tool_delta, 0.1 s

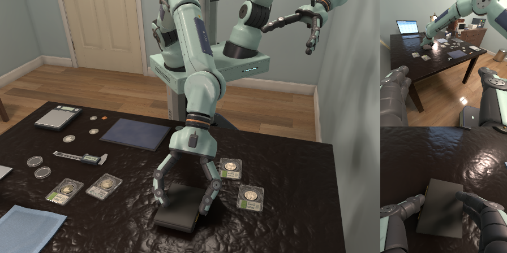R -27 553 519, -21 75 -62, -97 -11 20, 76, tips 0 -53 177, 15 36 177, -15 54 178. L 332 341 1071, -72 38 -58, -66 -12 74, 152, tips 0 92 177, 15 -91 178, -15 -91 178. Camera 590, -1 55 83, 100 1 0

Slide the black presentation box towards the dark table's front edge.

R489498461501500498486t500506500i500504501m500486500 L500500500
